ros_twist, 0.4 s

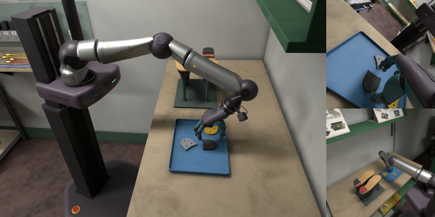R 613 65 874, -1 0 -100, -92 -40 1, 66, tips 15 6 124, 24 87 125, 6 87 125, -10 40 66, -21 39 59. Base. Camera 813 -661 1576, -39 70 -60, 89 45 -6

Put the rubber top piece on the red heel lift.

twist: {linear: {x: -0.001, y: -0.001, z: -0.057}, angular: {x: 0.00, y: 0.00, z: 0.00}}
gripper: {position: 0.066}
thumb: {thumb_x: 0.000, thumb_y: 0.000, thumb_z: 0.000}
index: {index_x: 0.000, index_y: 0.000, index_z: 0.000}
middle: {middle_x: 0.000, middle_y: 0.000, middle_z: 0.000}
ring: {ring_x: 0.000, ring_y: 0.000, ring_z: 0.000}
little: {little_x: 0.000, little_y: 0.000, little_z: 0.000}
cmd_vel: {linear: {x: 0.000, y: 0.000}, angular: {z: 0.000}}
